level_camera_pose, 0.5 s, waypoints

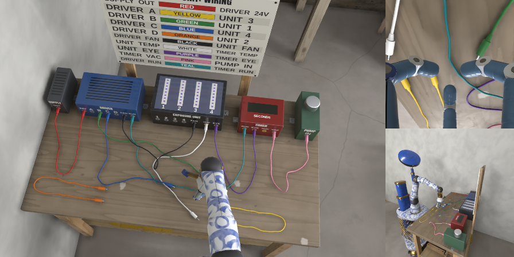R 64 1428 397, 0 100 -1, 76 1 65, 32, tips 0 -24 132, 20 12 133, -21 12 133. Base. Camera 1478, 0 91 42, 100 0 0
R516857349500600499576501565032t500500500i500500500m500500500 B500500500

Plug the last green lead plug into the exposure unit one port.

R515857355498600491525509596026t500503501i498498500m501498500
